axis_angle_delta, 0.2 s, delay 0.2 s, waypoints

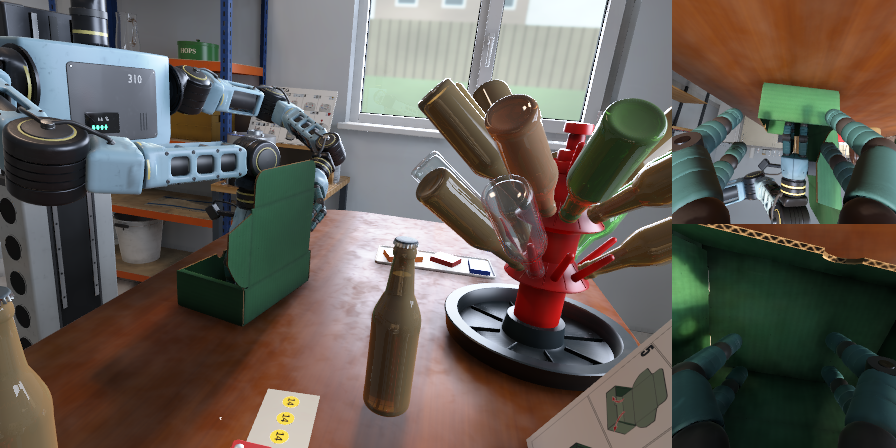R 445 7 795, 0 -1 -100, -22 97 -1, 76, tips 18 -46 131, 19 46 131, -19 46 131, -19 -46 131. L 397 225 853, 0 -78 -63, 99 7 -9, 75, tips 19 46 131, 19 -46 131, -19 -46 131, -19 46 131. Base. Camera 907 -622 1136, -41 87 -29, 89 44 7

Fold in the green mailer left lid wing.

right position: 0.0 0.0 -2.8; rotation: 0.92 -0.13 -0.38 1.7; gripper: 7.6; thumb: 0.0 0.0 0.0; index: 0.0 0.0 0.0; ring: 0.0 0.0 0.0
left position: 9.8 0.4 0.0; rotation: -0.47 -0.65 -0.59 6.4; gripper: 7.5; thumb: 0.0 0.0 0.0; index: 0.0 0.0 0.0; middle: 0.0 0.0 0.0; ring: 0.0 0.0 0.0
base: 0.0 0.0 0.0
